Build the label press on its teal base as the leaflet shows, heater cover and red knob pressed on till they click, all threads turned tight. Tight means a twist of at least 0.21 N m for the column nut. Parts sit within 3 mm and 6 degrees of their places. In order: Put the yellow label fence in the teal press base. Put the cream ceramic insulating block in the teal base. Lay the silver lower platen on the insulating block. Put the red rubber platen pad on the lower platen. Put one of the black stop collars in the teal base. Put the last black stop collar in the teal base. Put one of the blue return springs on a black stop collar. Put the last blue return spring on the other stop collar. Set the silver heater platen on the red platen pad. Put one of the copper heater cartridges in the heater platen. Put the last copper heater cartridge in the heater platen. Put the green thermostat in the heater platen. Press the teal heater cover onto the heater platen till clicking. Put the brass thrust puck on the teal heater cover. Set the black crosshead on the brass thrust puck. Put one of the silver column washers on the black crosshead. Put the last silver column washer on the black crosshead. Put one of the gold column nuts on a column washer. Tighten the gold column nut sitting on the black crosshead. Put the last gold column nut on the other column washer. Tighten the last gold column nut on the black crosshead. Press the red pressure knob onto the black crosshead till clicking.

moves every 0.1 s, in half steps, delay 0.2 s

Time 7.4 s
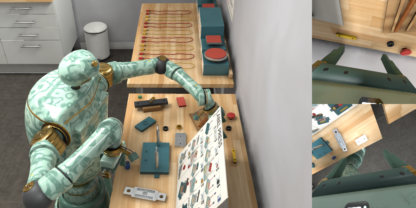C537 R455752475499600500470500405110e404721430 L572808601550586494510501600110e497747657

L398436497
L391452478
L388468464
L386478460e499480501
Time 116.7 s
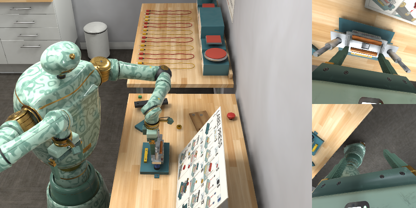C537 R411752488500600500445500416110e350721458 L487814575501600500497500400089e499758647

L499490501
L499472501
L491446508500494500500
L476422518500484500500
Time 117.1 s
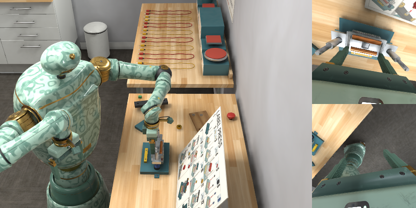C537 R411752488499600500445500416110e350721458 L486812575501600500497500400087e499757647

L476416545500474500460
L489424579500464503460
L506440604500460503460
L521462618501460501487
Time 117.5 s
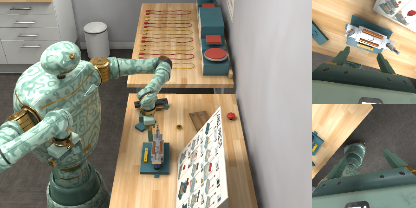C537 R411752487500600500445500416110e350721458 L483796582502600499511499401066e500746651

L528482625501460501500
L527496626501462501500
L522506625501460501500
L518514626501460501500
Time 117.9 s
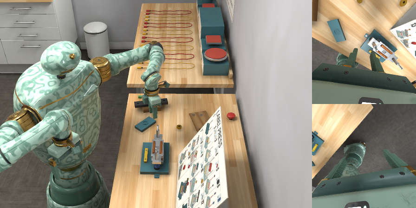C537 R411752488500600500445500416110e350721458 L488789608502600499540499408037e489740678

L511520628501460501500
L503524629501460501500
L494528626501460501500e374492559
L487532623501462501500e374500548
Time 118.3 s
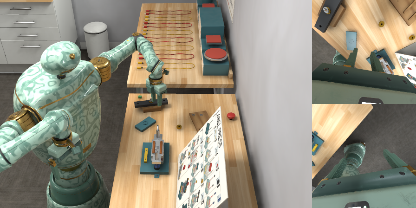C537 R411752488500600500445500416110e350721458 L492792636501600500566499424037e466739701

L478534620500462500500e373504534
L468536619501460499500e377504521
L461538615503460500500e383508511
L454540612501460501500e387512501
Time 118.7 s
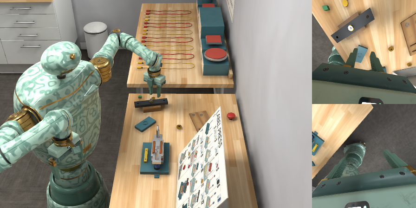C537 R411752488500600500445500416110e350721458 L489799664500600500585500447037e438738712

L446542608501462501500e392516492
L441546602500466500500e397522483
L438548590500476500500e413510481
L442550574e440484484
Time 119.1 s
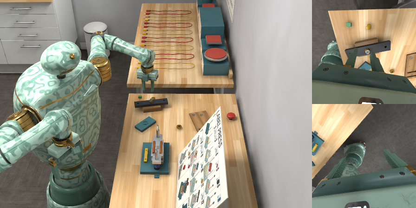C537 R411752488500600500445500416110e350721458 L478808689500600501597501474037e413741713

L456546555503498500500e468466490
L473536533e490472496
L487522515e500484500
L495510506e504492501
